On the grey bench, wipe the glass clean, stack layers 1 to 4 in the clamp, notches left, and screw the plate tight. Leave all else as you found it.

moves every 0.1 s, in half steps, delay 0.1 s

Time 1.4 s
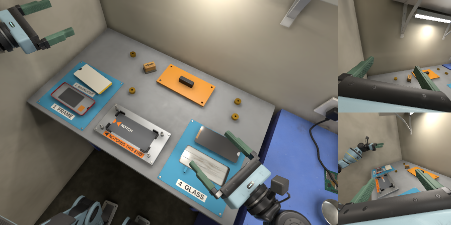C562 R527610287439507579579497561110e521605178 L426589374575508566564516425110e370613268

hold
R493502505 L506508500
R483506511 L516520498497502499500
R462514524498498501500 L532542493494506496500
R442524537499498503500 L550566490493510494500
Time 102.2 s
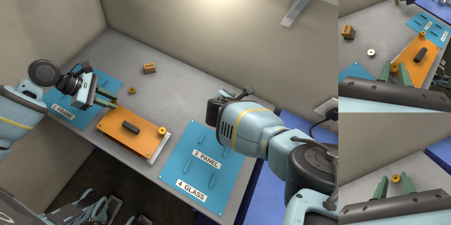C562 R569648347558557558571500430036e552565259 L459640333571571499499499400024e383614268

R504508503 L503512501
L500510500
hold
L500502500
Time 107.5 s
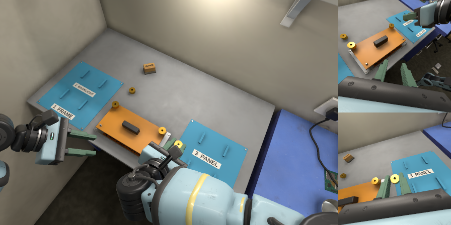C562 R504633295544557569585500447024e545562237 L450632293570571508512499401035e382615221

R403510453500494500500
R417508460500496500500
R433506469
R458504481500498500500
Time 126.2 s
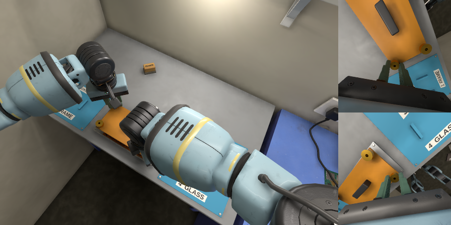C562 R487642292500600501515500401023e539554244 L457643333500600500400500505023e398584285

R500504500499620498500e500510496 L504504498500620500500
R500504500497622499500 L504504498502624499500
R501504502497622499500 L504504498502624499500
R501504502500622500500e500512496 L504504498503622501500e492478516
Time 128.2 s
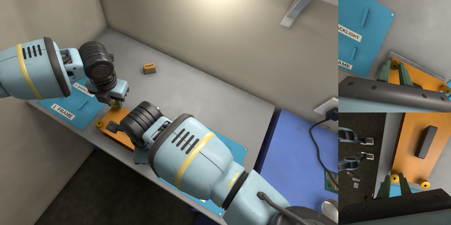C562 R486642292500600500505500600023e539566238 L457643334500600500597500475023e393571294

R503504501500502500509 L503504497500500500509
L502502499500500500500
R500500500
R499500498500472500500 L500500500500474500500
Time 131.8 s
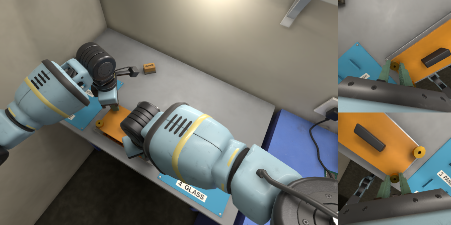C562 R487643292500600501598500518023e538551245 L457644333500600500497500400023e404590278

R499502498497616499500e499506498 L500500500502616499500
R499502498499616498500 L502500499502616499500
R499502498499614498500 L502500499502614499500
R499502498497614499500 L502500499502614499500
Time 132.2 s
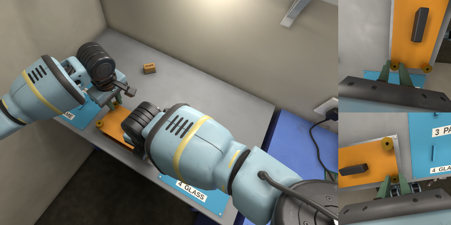C562 R487643292500600501571501429023e538553244 L457644333500600500416500445023e400587282

R499502498497614499500e497508499 L502500499502614499500e482480520
R498502501497616499500 L502500499502616499500
R498502501497616499500 L502500499502618499500
R498500501499618498500e499510498 L504500498502620499500
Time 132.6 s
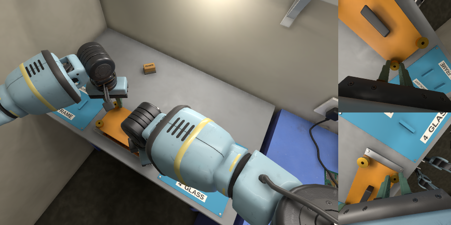C562 R487643292500600500493500400023e539555243 L457644333500600500404500528023e397583286

R498502501499620498500 L504500498502620499500
R498502501499620498500 L504500498502620499500
R499502503499622498500e500512496 L504500498500620500500
R499502503500622500500 L504500498501622502500
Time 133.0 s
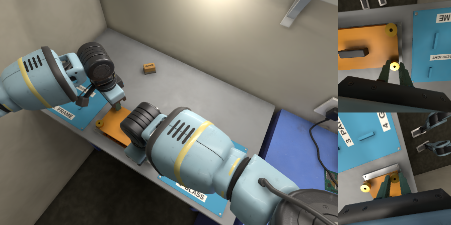C562 R487643292501600500418500443023e539558242 L457644333500600500461500592023e395579289

R499502503500620500500 L504500498502622499500
R501502502499622498500e500512496 L504500498502622499500
R502502504499622498500 L506500498502620499500
R502502504501622497500 L505500496502622499500
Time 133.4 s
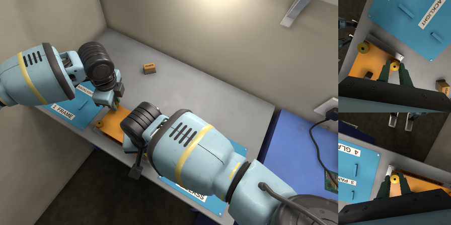C562 R486643292500600499404500529023e539561241 L457644334500600500548500588023e394576292

R502502504501620497500e499514492 L505500496502622499500
R503502503501620497500 L505500496502622499500
R503502503499622498500 L505500496500620500500
R503502503498622496500e500518494 L505500496500620500500e498482512
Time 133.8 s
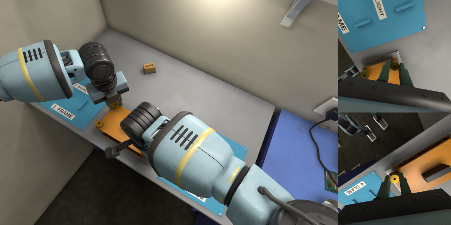C562 R486643292499600500453500588023e539564239 L457644334500600500596500528023e394572293

R504502500498594496500 L503500497500594500500
R504502500499546498500 L503500497500548500500
hold
hold
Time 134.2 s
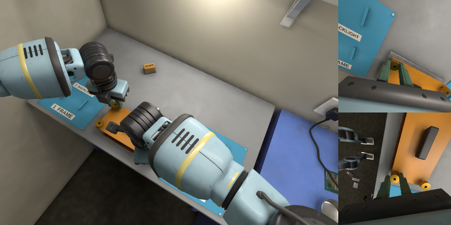C562 R486643292499600500505500600023e539566239 L457644334500600500597500474023e393571295

R504502500499500498510 L503500497500500500510
R504502500499500498509 L503500497500500500509
L502500499
hold
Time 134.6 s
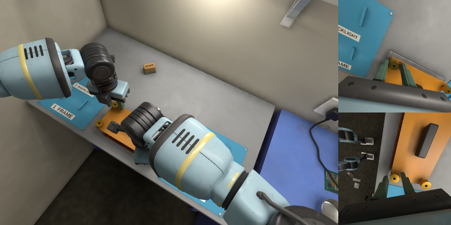C562 R487643292500600500506500600032e539566239 L457644333500600500597500474032e394571295

R498498501500492500500 L500500500500492500500
R500500500501450502500 L500500500500450500500
R500500500501406502500e500482506 L500500500499404498500
R500500500501384502500 L500502500497384499500
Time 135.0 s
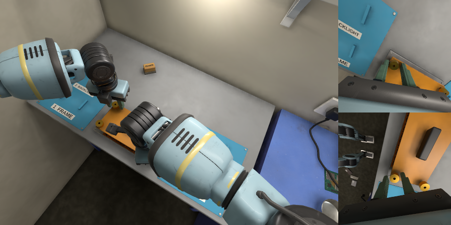C562 R487643292500600500470500595032e539565239 L457644333500600500600500510032e393572294

R498498501501380502500 L500500500498380501500
R499502498501380502500e499482509 L499502498498380501500
R500500500501380502500 L500500500500380500500
R500500500500378500500 L500500500500380500500
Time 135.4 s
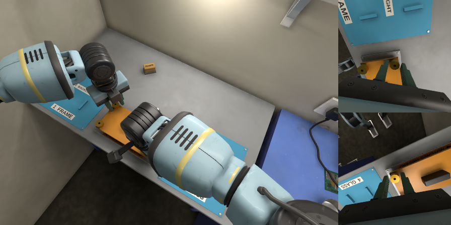C562 R487643292500600500412500547032e539561241 L457644333500600500564500577032e394575292

R500500500500378500500e497486510 L500502500498378501500e503514492
R501498502501380502500 L500500500497378499500
R500500500499380503500e499484507 L501500502499378498500
R500500500501380502500 L500500500500380500500
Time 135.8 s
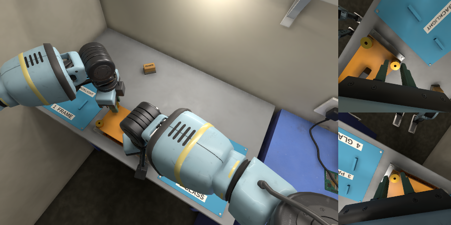C562 R487643292500600500414500450032e539558242 L457644333501600500468500595032e395579289

R500500500501378502500 L498500501498380501500
R502502499500378500500e496488506 L500500500498378501500
R500500500501380502500 L500500500498380501500
R498498501501382502500 L500500500500382500500
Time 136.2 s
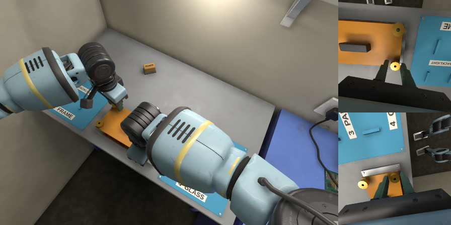C562 R487643292500600500485500401032e539555243 L457644333500600500406500535032e397583286

R500500500501384502500e496488506 L500502500500384500500e507516486
R500500500501384502500 L500500500499384498500
R500500500501384502500 L498500501499384498500
R499502498500384500500e497492503 L498502501498386501500
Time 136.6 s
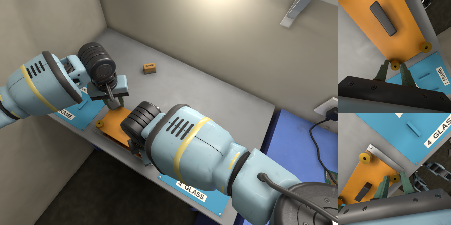C562 R487643292500600500566500425032e538554244 L457644333500600500413500451032e399587283

R500500500501386502500 L500500500498386501500
R499498503501386502500e497490503 L500500500500384500500
R500500500501386502500 L500500500500384500500
R500500500501384502500e497492503 L500500500500386500500e517510482
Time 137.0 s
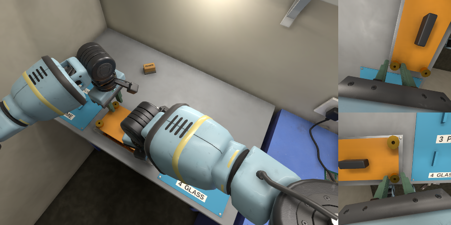C562 R487643292500600500600500500032e537552245 L457644333500600500480500402032e403590278

R500502500501384502500 L500502500499386498500
R500500500501412502478 L498500501500410500478
R499500498500456500500 L500500500498456501500
hold
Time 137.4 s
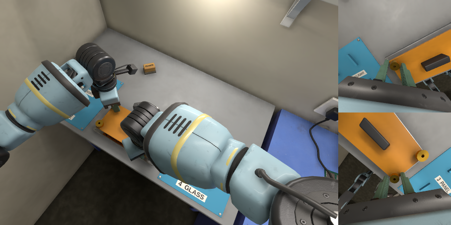C562 R487643292500600500581500558024e537551245 L457644333500600500540500408024e407592276

hold
R500500500500526500500 L502500499502526499500
R500500500500572500500e500498500 L502500499502572499500
R500500500499604498500 L502500499502604499500
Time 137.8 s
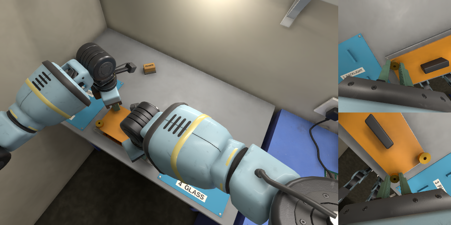C562 R487643292500600500589500546024e537551245 L457644333500600500527500404023e405591277

R500500500499614498500 L502500499501614502500
R500500500499614498500e504506498 L502500499501614502500
R500500500499614498500 L502500499502614499500
R500500500499614498500 L502500499502614499500e479482522
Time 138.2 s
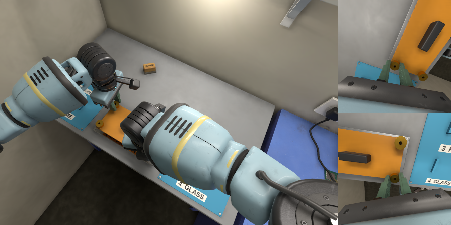C562 R487643292500600500594500465024e538553245 L457644333499600500447500415023e401588281

R500500500499616498500 L502500499502616499500
R500500500499616498500e499504498 L502500499502616499500
R500500500499616498500 L502500499500616500500
R500500500499616498500 L502500499500616500500
